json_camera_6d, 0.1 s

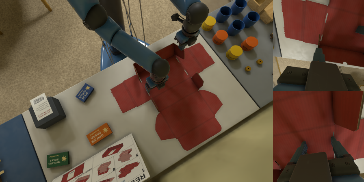R 99 -28 823, 3 27 96, -87 47 -10, 80. L 226 -222 783, 2 26 97, -87 49 -11, 0. Base. Camera 804, -3 -26 -96
{"right": {"position": [0.099, -0.028, 0.823], "rotation": [0.485, 0.838, -0.249, -0.874, 0.475, -0.104], "gripper": 0.080}, "left": {"position": [0.226, -0.222, 0.783], "rotation": [0.498, 0.834, -0.238, -0.867, 0.486, -0.109], "gripper": 0.000}, "base": [0.000, 0.000, 0.000]}

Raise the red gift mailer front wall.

{"right": {"position": [0.098, -0.025, 0.835], "rotation": [0.489, 0.837, -0.244, -0.872, 0.478, -0.107], "gripper": 0.080}, "left": {"position": [0.234, -0.206, 0.790], "rotation": [0.497, 0.835, -0.235, -0.867, 0.485, -0.109], "gripper": 0.000}, "base": [0.000, 0.000, 0.000]}
